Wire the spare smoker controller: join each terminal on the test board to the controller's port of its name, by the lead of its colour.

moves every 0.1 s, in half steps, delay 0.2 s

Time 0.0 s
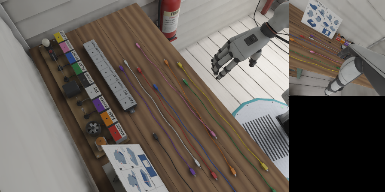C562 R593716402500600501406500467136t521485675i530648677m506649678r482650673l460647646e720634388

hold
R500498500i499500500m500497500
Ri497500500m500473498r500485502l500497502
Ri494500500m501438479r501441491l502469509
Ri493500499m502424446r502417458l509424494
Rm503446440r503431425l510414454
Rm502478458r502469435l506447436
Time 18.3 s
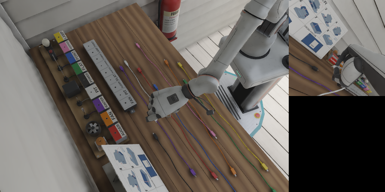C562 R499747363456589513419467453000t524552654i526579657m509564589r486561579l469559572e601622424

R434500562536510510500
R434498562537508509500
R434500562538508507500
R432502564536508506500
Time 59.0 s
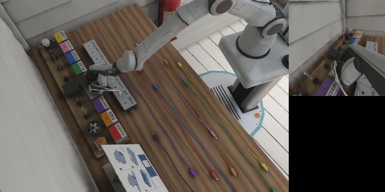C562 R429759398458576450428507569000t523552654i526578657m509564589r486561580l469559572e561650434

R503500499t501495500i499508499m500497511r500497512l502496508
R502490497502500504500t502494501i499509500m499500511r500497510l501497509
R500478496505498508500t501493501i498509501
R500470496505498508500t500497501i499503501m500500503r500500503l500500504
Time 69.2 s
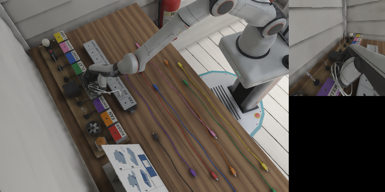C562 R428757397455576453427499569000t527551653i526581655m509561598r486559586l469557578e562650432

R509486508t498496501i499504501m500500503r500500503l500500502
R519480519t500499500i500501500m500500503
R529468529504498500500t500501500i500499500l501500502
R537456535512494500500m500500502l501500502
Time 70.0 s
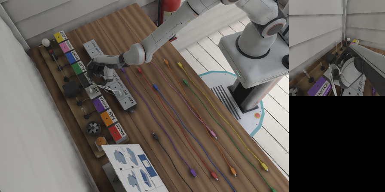C562 R438747405459583461422490562010t524545655i525590657m509562605r486557594l470556584e571638436

R543490522533482497500
R543492522534482495500
R545494523534482495500
R546496524533482497500
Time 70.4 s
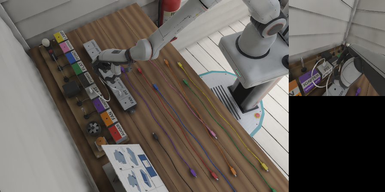C562 R447745410465591479414478547010t524545655i525589657m509562605r486557594l469555584e577632437

R545498523533482497500
R545498523533482497500
R545498523533482497500
R544500524534482495500
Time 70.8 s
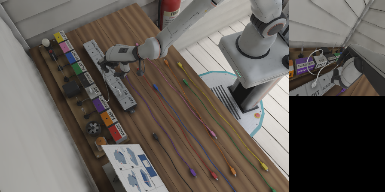C562 R457745416469595498409471528010t524545655i525589657m509562605r486557594l469555584e583627438

R543502522534484495500
R543504522533484497500
R543506522533482497500
R543510522531484496500
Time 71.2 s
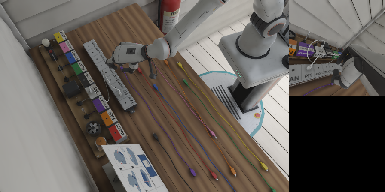C562 R467745422470594519405468508010t524545655i525589657m509562605r486557594l469555584e588624439

R541514521531484496500
R541518521533482497500
R540522520533482497500
R540526520533484497500
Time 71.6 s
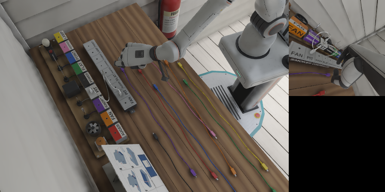C562 R476748427469587537405471487010t524545655i525589657m509562605r486557594l469555584e591622438

R536530518533484497500
R534534516533484497500
R528536515533484497500
R527538514531484496500
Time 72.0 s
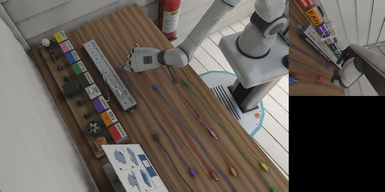C562 R484755432464575556408480467010t524545655i525589657m509562605r486557594l469555584e589624436

R523538512525486497500
R520534510517490499500
R515522507
R510512506503500499500
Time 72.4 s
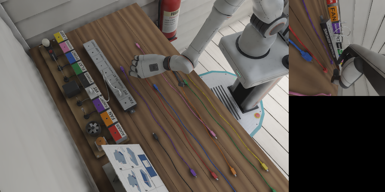C562 R488762434460565564411488456010t524545655i525589657m509562605r486557594l469555584e584628432

hold
hold
hold
R499512509498498499500
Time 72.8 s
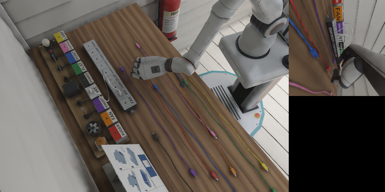C562 R489764435460565565411489456010t524545655i525589657m509562605r486557594l469555584e583629431

R495524516498494499500
R492534521500492500500
R493536519499492502500
R498534515497494501500
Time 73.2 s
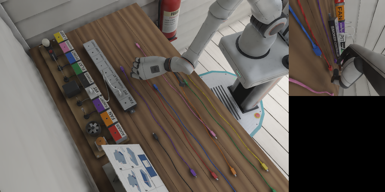C562 R487768438458565563412490453010t524545655i525589657m509562605r486557594l469555584e580631432

R499526509498496499500
R500514504500496500500
R501508503
Rt502499501
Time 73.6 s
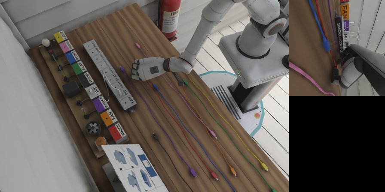C562 R486774439456565561414489450009t523545654i525589657m509562605r486557594l469555584e575635433

hold
Rt503499502
Rt504499502
Rt503500502i500497500
Rt503503501i501495500
Rt502503501i501495500
Rt502503501i501494500
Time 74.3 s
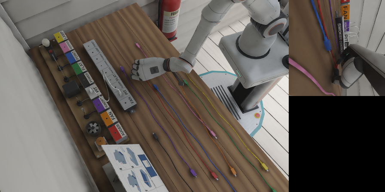C562 R486774439456566561415489449008t522546654i525587657m509562605r486557594l469555584e575635433

Ri500495500
Rt502502501i500494500
Rt502503501i501494500
Rt502500500i500497499
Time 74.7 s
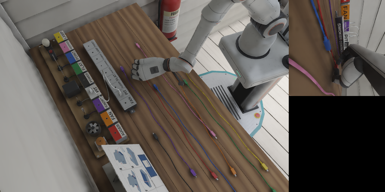C562 R486774439455565561415489449002t522548654i525582657m509562605r486557594l469555584e575635433

R503506502500502500500t502501499i501497498m500500499r500500499
Rt502502498i501496497m500500495r500500496l501501496
R505504503
R505498503t502504499m500500495r500500496l501501496
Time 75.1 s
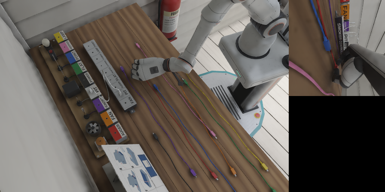C562 R486774439455565561414489450002t523548654i526581657m509562603r486557592l470556583e575635433

R506490501m500500496r499500496l501501497
R504476500m500500496r499500496l500501497
R500466500t501502500i500497499m500500496r500501496l500501497
R500472500t500501500i500498499
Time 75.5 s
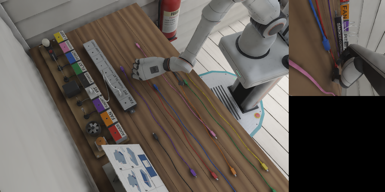C562 R487772440456565561414489450001t524549654i526580656m509562597r486557587l470557578e577633433

R502484501m500500499r500502499
R502490501m500500501l500500501
Rr499501501
hold
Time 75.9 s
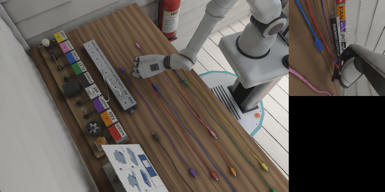C562 R486768439456565561414489450001t524549654i526580657m509562595r486559585l469558577e580631435

hold
R502490501497500501500t501505498i501495498m500500501
R500478500493502500500t501509496i502491496m500501500r500500499l501500499
R496468500482508498500t501512495i502488494m500501497r500501497l501500498
R490462496473512498500m500500496r500501496l501501497
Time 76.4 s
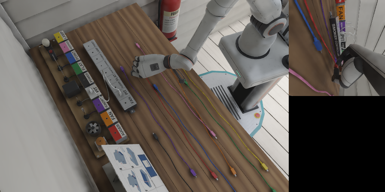C562 R486767439456566560414488450001t524549654i526580656m509562596r486559585l469558578e581629436

R490460494469514497500t502512495m500500496r500501496l500501497
R490464494466516498500m500501497r500501497l500501497
R488464493464516497500t502512495m500501497r500501498
R488466493467516496500
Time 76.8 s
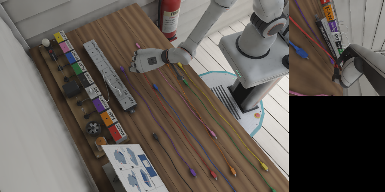C562 R484759437463580547409479464000t524550654i526579656m509563591r486560581l469559574e588623440

R486464492466516498500t502513495i503487494
R485468491466514498500t501512495i502488494r499501499
R481472488466514498500
R479476485466516498500
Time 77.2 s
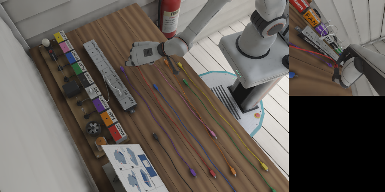C562 R482753435469590532406475479000t524550654i527579657m509564589r486561580l469559573e593620444

R477480484466516498500
R475482483466514498500t503514493i503486492
R477488481466514498500t503517492i503484490
R475492480466516498500t504519491i504481489
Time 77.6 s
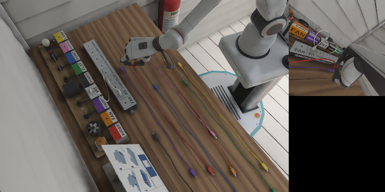C562 R477749430473596511404473497000t523550654i526579657m509564589r485561580l469559573e594620446

R473496479466516498500t503517492i503484490m500501499
R473498479466514498500t503519491i504481489
R473498479465514500500t504522489i505479487
R475500480465516500500t504524487i505477485
